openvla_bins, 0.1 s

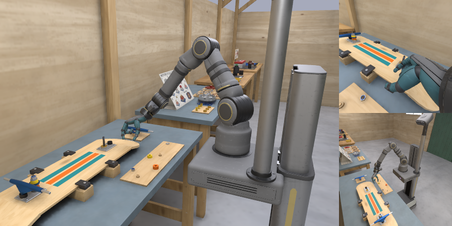R -176 108 1147, -15 95 -28, -97 -9 23, 23, tips 13 15 104, 13 64 105, 5 37 62. Base. Camera 559, 1 -96 -29

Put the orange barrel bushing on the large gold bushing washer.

144 137 126 118 133 133 71 128 129 128 128 127 128 128 128 128 128 128 128
